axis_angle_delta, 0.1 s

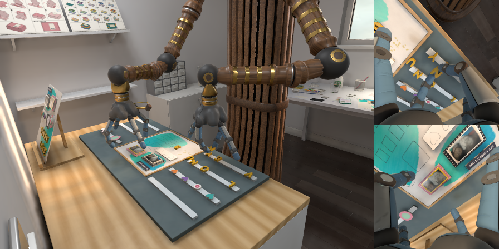R 696 -56 82, 0 0 -100, 100 1 0, 136, tips 0 -82 179, 144 0 159, 0 74 179, -146 0 158. L 481 247 78, 0 0 -100, -100 0 0, 19, tips 0 20 179, 133 0 167, 0 -19 179, -135 0 167. Base. Camera 1046 874 505, -55 -75 -36, -79 60 -6

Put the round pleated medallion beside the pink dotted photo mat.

right position: 0.0 -3.9 0.0; rotation: -0.86 0.42 -0.29 0.3; gripper: 11.9; thumb: 0.0 0.7 0.0; index: 0.1 0.0 -0.1; middle: 0.0 -1.2 0.0; ring: -0.1 0.0 -0.1
left position: 0.5 -4.1 0.0; rotation: -0.57 -0.79 -0.22 0.2; gripper: 0.5; thumb: 0.0 -0.4 -0.1; index: 0.1 0.0 0.0; middle: 0.0 0.5 -0.1; ring: 0.0 0.0 0.0
base: 0.0 0.0 0.0
